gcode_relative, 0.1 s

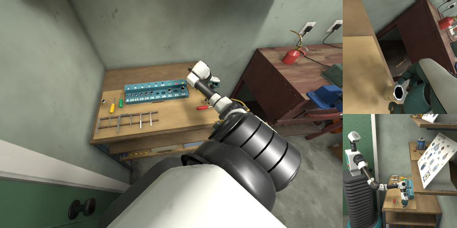R 314 -657 52, -26 2 -97, -7 -100 -1, 25, tips 15 19 124, 15 74 125, 7 43 74, -10 40 66, -21 39 60. Base. Head -43 55. Camera 44 -55 658, 42 -38 -82, -68 -74 0

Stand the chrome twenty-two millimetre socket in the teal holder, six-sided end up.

G91 G1 X0.0 Y0.0 Z0.0 A0.0 B0.0 C0.0 S19.4
M100 (thumb) -0.1 5.2 0.0
M100 (index) 0.0 -5.1 0.0
